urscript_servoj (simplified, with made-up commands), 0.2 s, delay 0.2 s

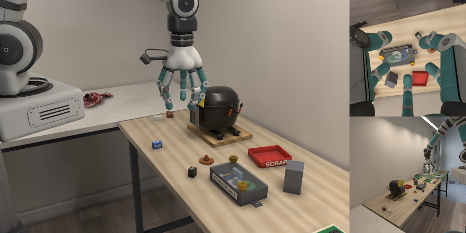R joints 32 9 126 -1 46 -36, 399 -217 276, -2 1 -100, 100 7 -2, 74, tips 0 -51 147, 39 -13 147, 24 34 147, -24 34 147, -40 -13 147. Torso joints 831. Base. Camera -208 -804 550, 65 67 -36, 71 -71 -3
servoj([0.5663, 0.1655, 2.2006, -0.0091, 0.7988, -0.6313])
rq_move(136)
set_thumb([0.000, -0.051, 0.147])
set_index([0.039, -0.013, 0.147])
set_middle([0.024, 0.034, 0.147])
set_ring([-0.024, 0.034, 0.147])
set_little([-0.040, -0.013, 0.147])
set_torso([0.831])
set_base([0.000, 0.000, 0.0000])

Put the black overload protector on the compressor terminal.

servoj([0.5220, 0.2736, 2.2075, -0.0066, 0.6793, -0.1296])
rq_move(181)
set_thumb([0.000, -0.034, 0.144])
set_index([0.021, -0.007, 0.141])
set_middle([0.013, 0.018, 0.141])
set_ring([-0.013, 0.018, 0.141])
set_little([-0.021, -0.007, 0.141])
